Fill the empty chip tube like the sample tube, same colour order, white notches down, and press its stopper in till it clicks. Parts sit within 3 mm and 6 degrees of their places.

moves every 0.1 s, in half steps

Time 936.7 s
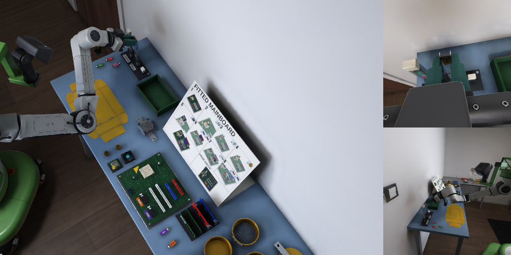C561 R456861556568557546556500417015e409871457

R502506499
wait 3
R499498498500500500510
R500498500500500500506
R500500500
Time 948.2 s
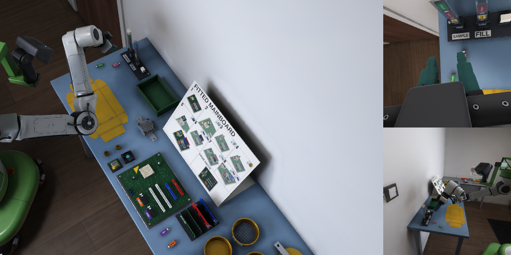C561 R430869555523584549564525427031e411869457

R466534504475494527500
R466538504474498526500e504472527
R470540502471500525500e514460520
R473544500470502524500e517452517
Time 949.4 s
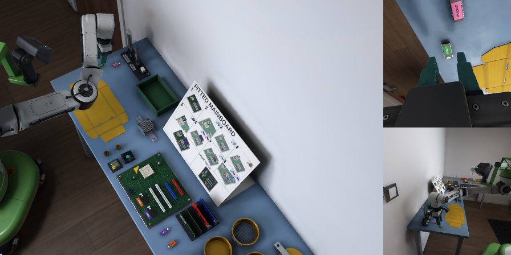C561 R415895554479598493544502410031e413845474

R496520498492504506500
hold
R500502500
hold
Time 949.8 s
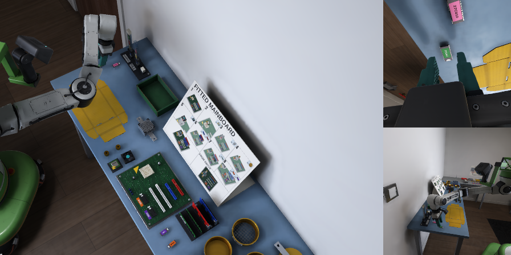C561 R415897554476597489542500409031e412845476

hold
hold
R498516501500496500500
R498532501500494500500
R498536501500494500500
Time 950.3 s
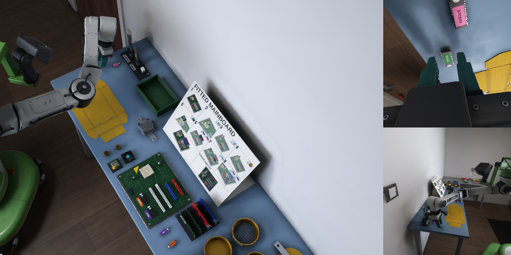C561 R415902554477597489544500410031e411847477

R501526502500496500480
R501516502
R500508500
hold
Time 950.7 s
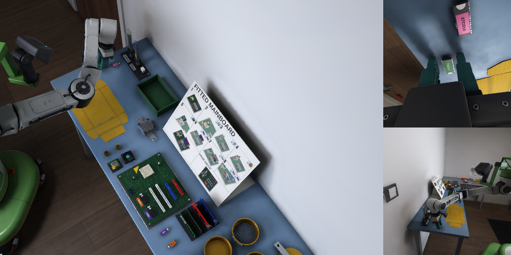C561 R415905554477597488546500411025e410849477

hold
hold
R500500500500500500494
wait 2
R500488500
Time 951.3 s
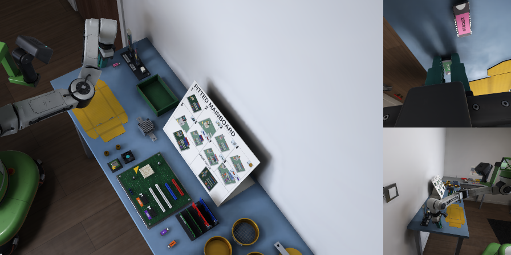C561 R415905554477597488546500411015e410849477

R500474500500500497500
R503464500504500492500
R508458501510500486500
R514448502514498478500e526480471
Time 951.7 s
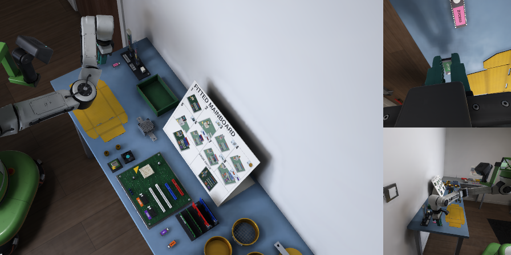C561 R416897555484599493546501411015e412847475

R521440502516498471500
R526438501517498468500
R531440502520498469500
R536442502520498469500
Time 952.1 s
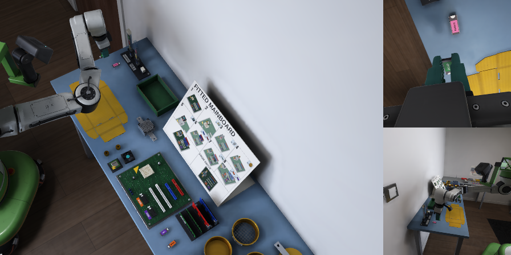C561 R422884555507600506548502412015e418842468

R537446501517498468500
R538448502518498467500e519478472
R540450501518498467500
R542454500520498469500
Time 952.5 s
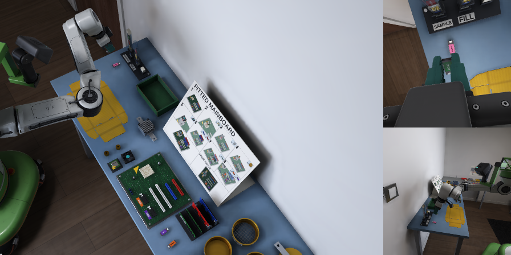C561 R430873555530593520549502413015e422838462

R541456503520498469500
R543456502518498467500
R542458500518498467500
R540460501520498469500e512490469
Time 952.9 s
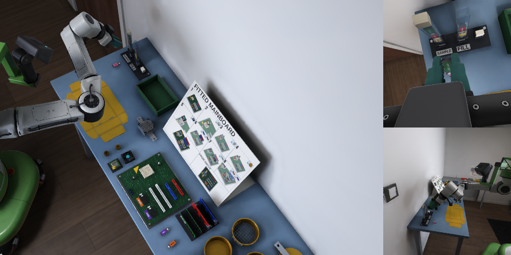C561 R439864556550580532551503414015e424837456

R542464500518498467500e511494470
R540466501518498467500e508504473
R540470501520498469500e508506473
R538472502520498469500e506510474
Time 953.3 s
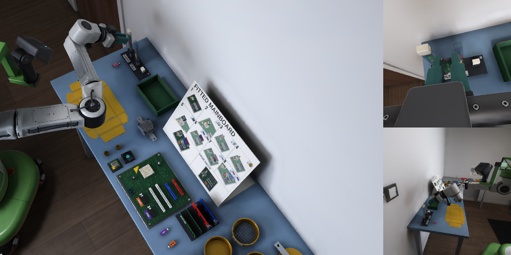C561 R448857556566561543553502415015e426837449

R536476502518498467500e504512475
R531482502518498467500
R530486501520498469500
R524492503516498471500
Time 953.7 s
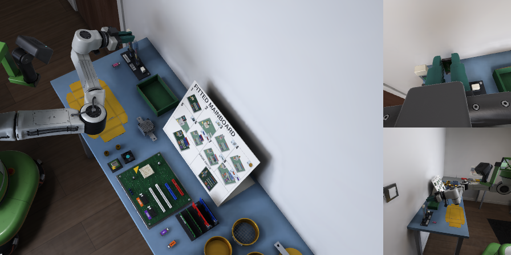C561 R455854556577538551555501416015e427840445

R518498502513498476500
R512504504508498484500
R508508501507498490500
hold
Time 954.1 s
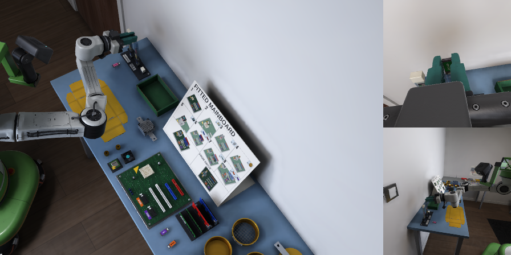C561 R457855557580526554556501417015e426845443

hold
hold
hold
R500500503
R501502504
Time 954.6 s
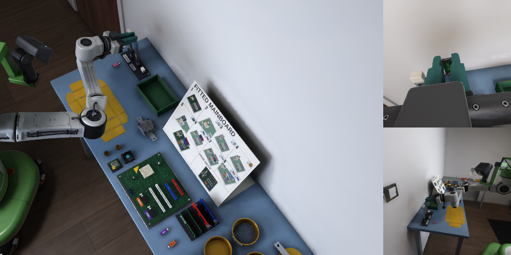C561 R457855557580526554556501417015e426845443

R501504504
R501504502
R500506500
R500506500
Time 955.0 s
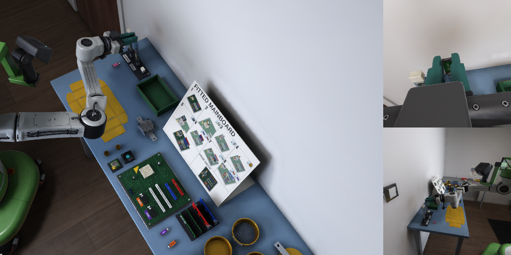C561 R457856558580526554556501417015e426846443

R500508500
R500510500
R499512498
R497516500498500501500e500500500
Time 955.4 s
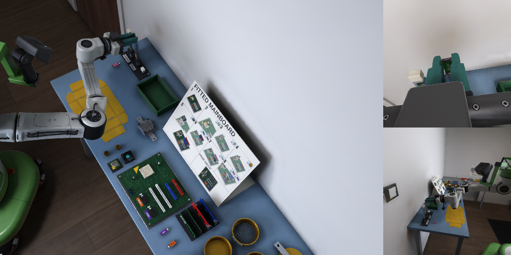C561 R457857557580525554556501417015e425847443

hold
R500514500
hold
hold
R500502500
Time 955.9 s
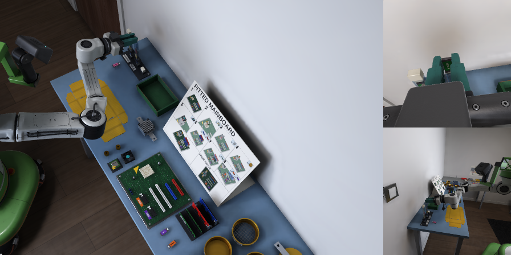C561 R457857558580525554556501417015e426847443

R500494500
R499490498
R498488497
hold
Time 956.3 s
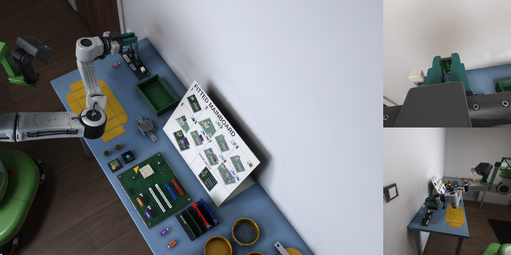C561 R457856557580527554556500417015e426846443

R499496498
hold
hold
R500500500499500498500
R500502500497500500500
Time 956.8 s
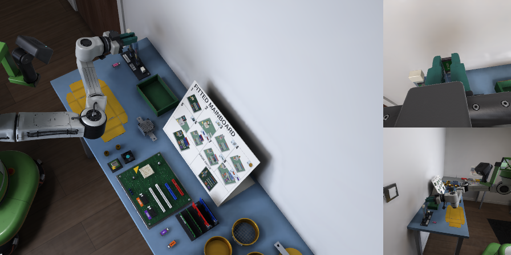C561 R457856557580526554556500417015e426845443

R500506500
R500508500
R500510500
R500510500
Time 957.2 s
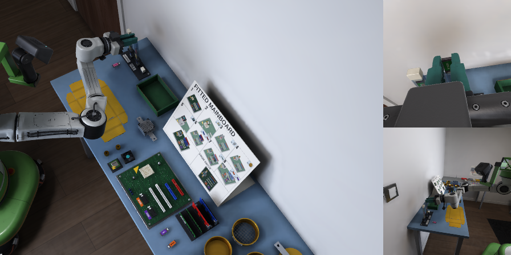C561 R457857557580527554556499417015e426846443

R499512498
R499512498
hold
hold
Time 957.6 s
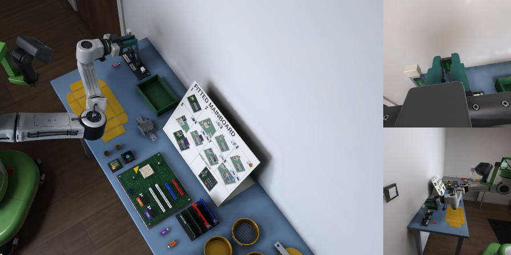C561 R457859557580527554556499417015e425848443

hold
R500498500500500500510
R500498500500500500506
hold
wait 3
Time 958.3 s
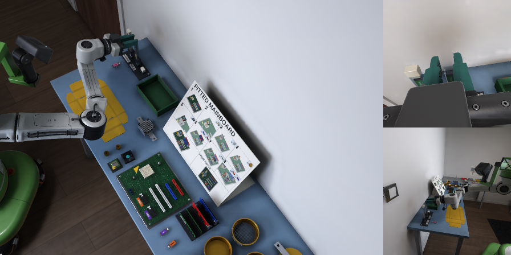C561 R457859557580527554556499417021e425848443

R493498493498500504510e503490498
R479496481493500510500e506486488
R471506466487500519500e507484483
R473526458482500527500e507490475
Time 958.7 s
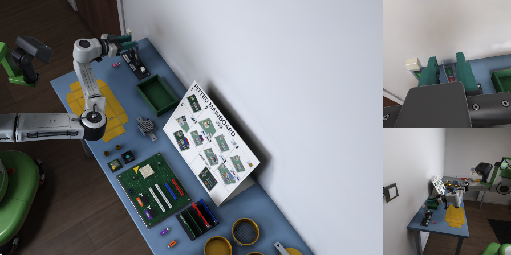C561 R454860553578536552556499417031e426845440

R483548456479502532500e506496474
R494566457479502532500e503504473
R503578463479500532500e501508477
R512588469479500532500e498512484
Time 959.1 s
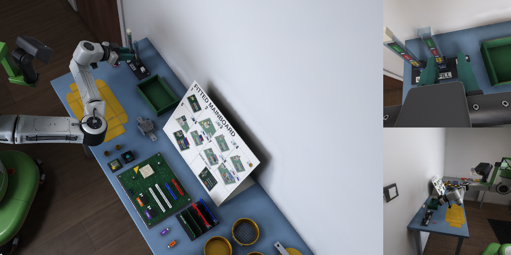C561 R452872544567560545556500417031e427846435

R518586477480500531500e497514495
R521578488482500527500e496510505
R519560496485500520500e498502511
R514540502492500513500
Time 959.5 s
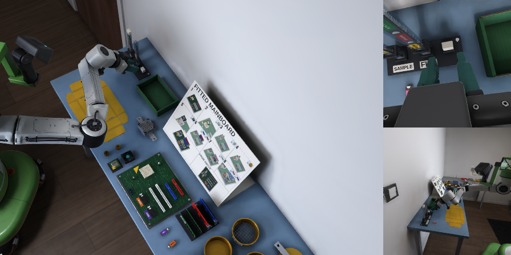C561 R456889541553577535556500417031e426848435

R510520503496500505500
hold
hold
hold
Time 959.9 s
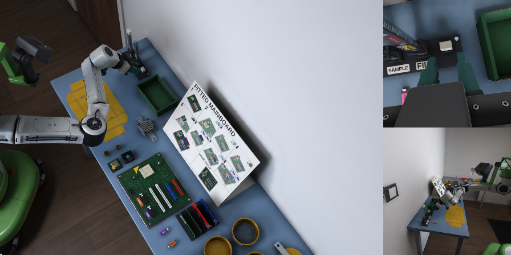C561 R457892542552579534556500417031e426848436

R514508510
R528516519
R535522525
R535522525501500502500
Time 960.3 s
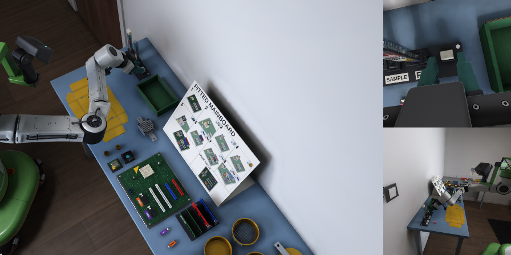C561 R462895545552579534556500417031e425849440

R528522519
R518520512500500500469
R508514504
R501506502
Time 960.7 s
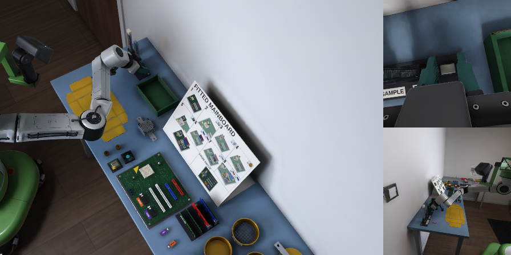C561 R466899548551579534556500417031e424851443

hold
hold
hold
hold
R500500500
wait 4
R500502500
hold
hold
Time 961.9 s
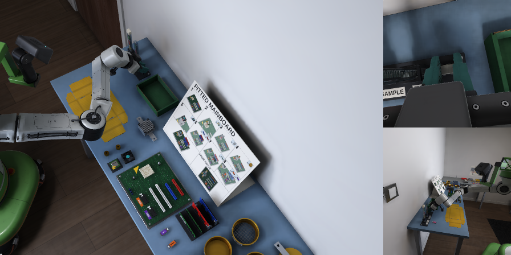C561 R466899548551579534556500417021e424851443

R498490501e503488498
R497476500
R495460496
R487450492
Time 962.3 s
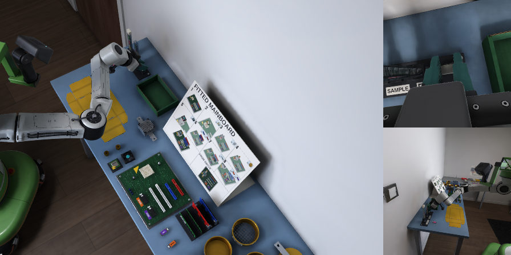C561 R465894547551579534556500417021e425848443

R472434488e512468482
R460420485e513460481
R451414483e512458486
R447414488e510458493
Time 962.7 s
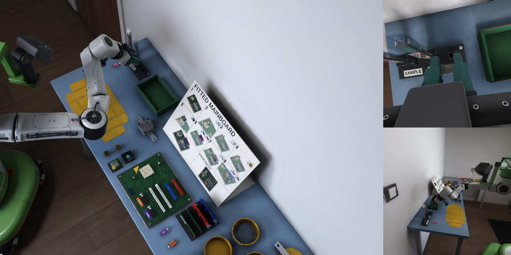C561 R457877544551579534556500417021e428841439

R454412501e507452507
R466412514
R490420534
R514434551
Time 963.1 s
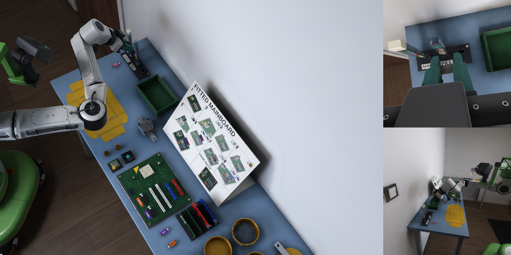C561 R452860549551579534556500417021e428831444

R534458555
R536482548e488480543
R530500532e492490530
R518506519e494500516
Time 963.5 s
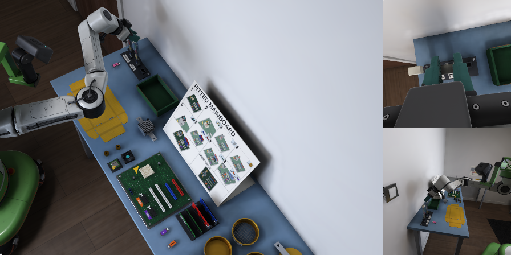C561 R459857558551579534556500417021e426826453

R509506509e497504507
Re500502503
hold
R499498498
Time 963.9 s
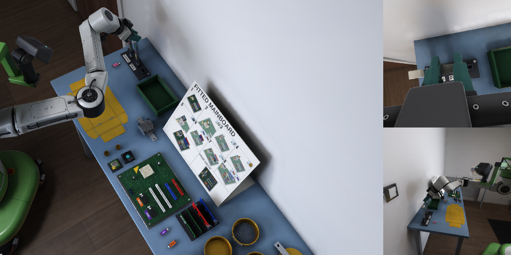C561 R459857559551579534556500417021e426827454

hold
R502504499
R502506499
R500508500500498500500
R500508500
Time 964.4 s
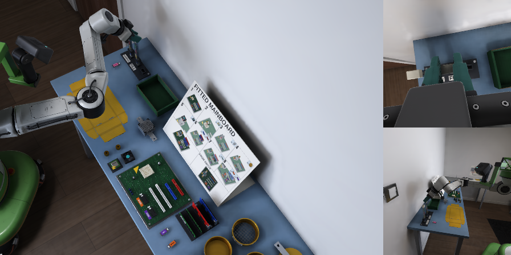C561 R459858558551579534556500417021e426827454

R500508500
R499508498
hold
R500502500
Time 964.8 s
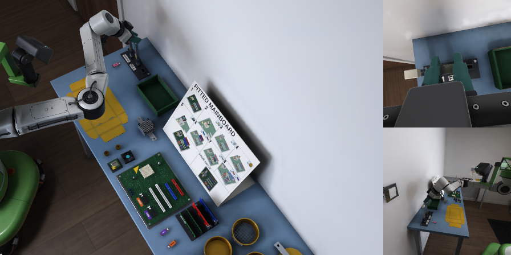C561 R459860558551579535556500417021e426829454

hold
hold
hold
R500504500
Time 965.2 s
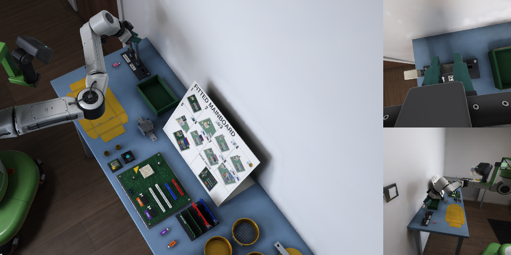C561 R459860558551579535556500417021e426829454

R499510498
R499512498
R499518498
R500524500
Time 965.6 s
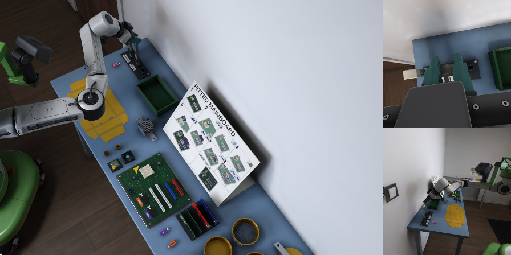C561 R459861558552578535556500417021e426829453

R500528500
R500534500
R500538500
R500540500
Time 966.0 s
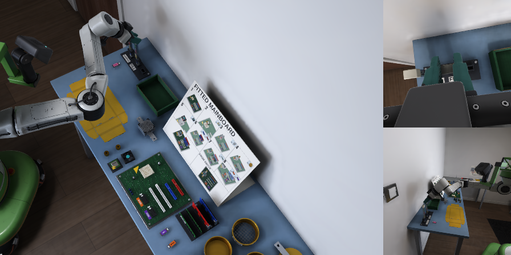C561 R459861558552577536556500417021e426830453

hold
hold
R502530499e500504503
R502520499e500496500
R502510499
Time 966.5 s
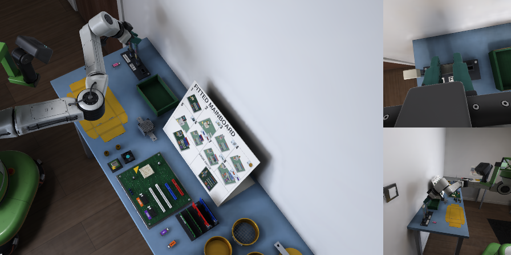C561 R459861558552578535556500417021e426829453

R500502500
R500496500
R500492500
hold
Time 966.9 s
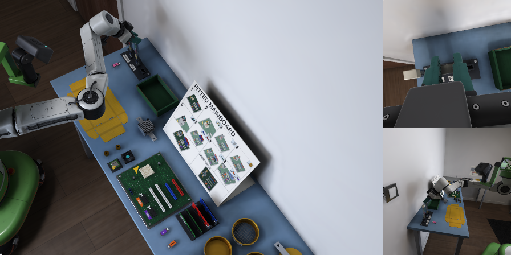C561 R459860558551579535556500417021e426828454

hold
hold
R499502498
R499506498500500500515
R499506498
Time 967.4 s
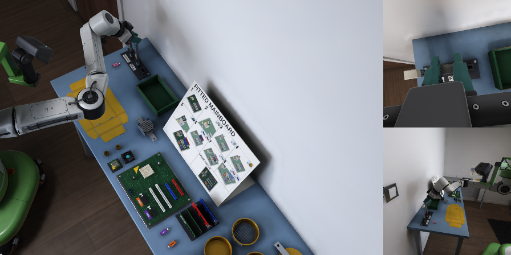C561 R459860558551579535556500417021e426829453

hold
hold
hold
hold
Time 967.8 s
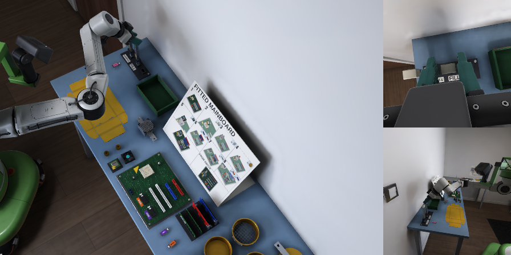C561 R459861558551579535556500417036e426829453

R497496500
R492482496
R482464488
R462458473
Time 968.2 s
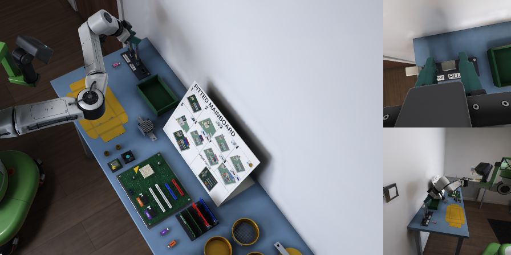C561 R457857557551579535556500417036e426827452

R441464461500500500524e510482466
R430472454
R432474453
R443480462
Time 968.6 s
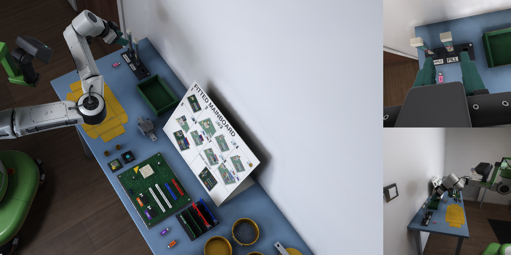C561 R444850548551578535556500417045e428825445

R458484471
R477492485
hold
hold
